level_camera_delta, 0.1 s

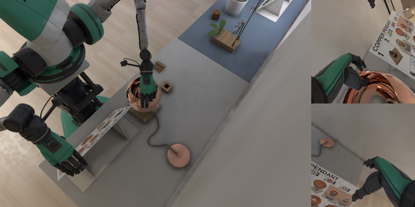R -245 724 160, 1 100 0, 78 -1 -63, 96, tips 15 -12 123, 21 106 124, 4 106 125, -13 107 122, -28 104 102. L 0 874 450, 2 94 -33, -10 33 94, 30, tips 15 -24 124, 24 -71 125, 6 -67 125, -10 -40 62, -21 -40 56. Base. Camera 1100, 6 89 45, 100 -6 0

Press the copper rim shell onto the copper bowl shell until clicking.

R500500500t500500500 L500500500500500500498t500499500i500503500m500499500r500500503l500500502 B500500500
